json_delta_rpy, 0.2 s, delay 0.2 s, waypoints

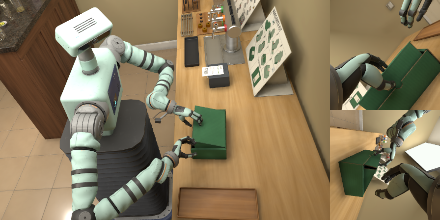R 404 -202 145, 80 26 -54, -10 95 31, 30, tips 12 18 105, 18 61 106, 4 61 105. L 410 -39 109, 44 -12 -89, -85 27 -46, 41, tips 13 -15 104, 18 -69 105, 3 -67 105. Base. Camera 490 -917 1116, -15 69 -71, 98 4 -18

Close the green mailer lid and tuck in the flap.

{"right": {"position": {"x": 0.1, "y": -0.4, "z": -0.2}, "grip": 0.36, "thumb": {"thumb_x": 0.0, "thumb_y": 0.1, "thumb_z": 0.0}, "index": {"index_x": 0.8, "index_y": -0.5, "index_z": -0.9}, "middle": {"middle_x": 0.5, "middle_y": -0.7, "middle_z": -0.1}}, "left": {"position": {"x": -9.2, "y": 0.9, "z": -15.3}, "rotation": {"roll": 4.1, "pitch": 12.8, "yaw": 0.5}, "grip": 0.48, "thumb": {"thumb_x": -0.1, "thumb_y": 0.7, "thumb_z": -0.2}, "index": {"index_x": 0.5, "index_y": 1.0, "index_z": -0.2}, "middle": {"middle_x": 0.8, "middle_y": 4.3, "middle_z": -0.8}}, "base": {"forward": 0.2, "left": -0.5, "turn_left": 0.0}}
